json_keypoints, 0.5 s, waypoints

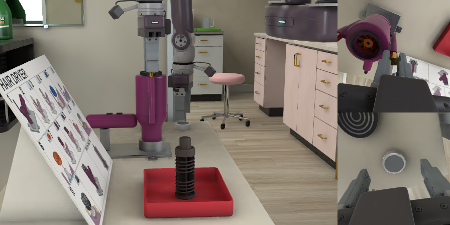R 357 -267 53, 0 -1 -100, -26 -97 0, 94. L 463 38 229, 0 0 -100, -17 99 0, 16. Base. Camera 499 1253 361, -6 -98 -20, -100 7 0
{"right": {"points": [356.2, -265.9, 173.2, 371.3, -211.6, 53.0, 342.0, -321.5, 53.5]}, "left": {"points": [463.0, 37.6, 348.9, 459.9, 55.4, 228.9, 465.9, 19.8, 228.9]}, "base": [0.0, 0.0, 0.000]}

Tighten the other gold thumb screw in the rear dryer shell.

{"left": {"points": [462.7, 37.0, 348.0, 464.0, 47.0, 228.0, 461.7, 27.0, 228.0]}, "base": [-0.1, 0.1, 0.000]}
